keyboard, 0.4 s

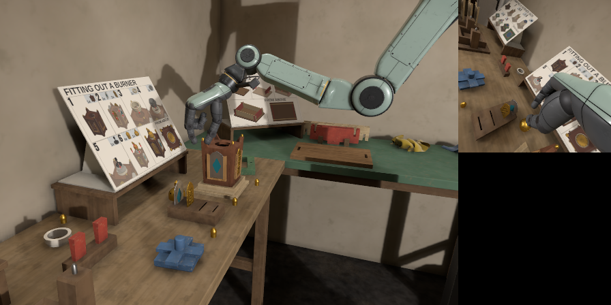R -74 244 918, -8 100 -3, -96 -9 -27, 7, tips 19 38 148, 21 75 150, 8 52 89, -13 49 79. Base. Camera 455, 1 30 96, 100 -2 0

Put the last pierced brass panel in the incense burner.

> a11 f25 s27 e17
